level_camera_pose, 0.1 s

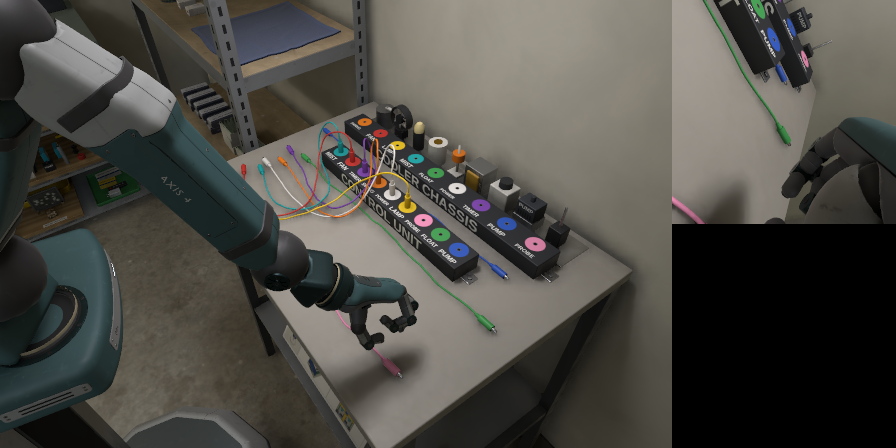R 38 623 392, 24 91 -33, 88 -7 46, 11, tips 18 29 106, 18 66 108, 6 43 75. Base. Camera 1537, -5 69 72, 100 8 0
R510656348524591467588493546011t500500500i500500500m500500500 B500500500

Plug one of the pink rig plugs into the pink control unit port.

R509660344524590463588496548011t500499500i500501500
